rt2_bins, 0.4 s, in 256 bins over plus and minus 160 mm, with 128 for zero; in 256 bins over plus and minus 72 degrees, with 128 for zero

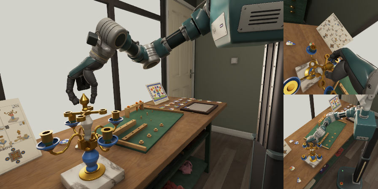R 524 109 296, 0 -1 -100, 100 6 0, 37, tips 15 21 124, 24 73 126, 6 73 125, -10 40 65, -21 39 58. Base. Camera 248 553 399, 19 -96 -19, -98 -18 -4

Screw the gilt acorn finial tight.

0 128 127 129 128 128 203 156 128 128 128 128 128 128 128 128 128 128 128 128 128 129 129 128 128 128
